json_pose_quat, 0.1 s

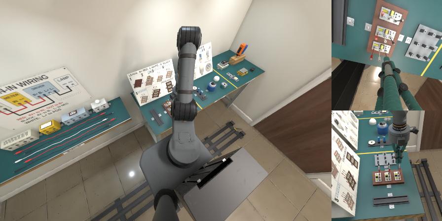R 389 -229 112, 0 0 -100, 86 -50 0, 4. Camera -2 132 887, 45 -28 -85, -54 -84 0
{"arm": {"position": [0.389, -0.229, 0.112], "rotation": [0.001, -0.867, -0.499, 0.001], "gripper": 0.004}}

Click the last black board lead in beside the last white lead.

{"arm": {"position": [0.387, -0.230, 0.108], "rotation": [0.001, -0.867, -0.499, 0.000], "gripper": 0.000}}
